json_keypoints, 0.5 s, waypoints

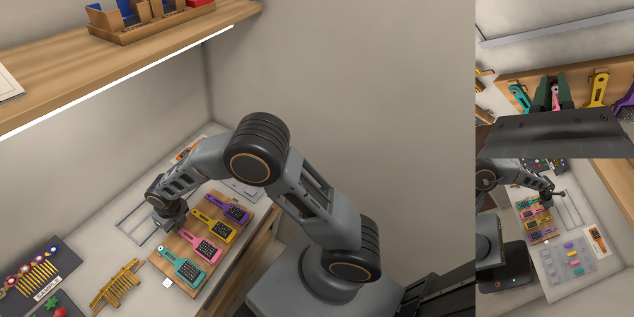R 483 200 56, 1 0 -100, 17 -98 0, 14. Base. Camera 89 321 759, 47 -49 -73, -71 -70 1
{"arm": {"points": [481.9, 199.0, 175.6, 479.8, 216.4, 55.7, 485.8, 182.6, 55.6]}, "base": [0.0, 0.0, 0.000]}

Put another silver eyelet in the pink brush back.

{"arm": {"points": [481.7, 199.1, 170.4, 478.2, 223.9, 50.5, 486.8, 175.3, 50.3]}}
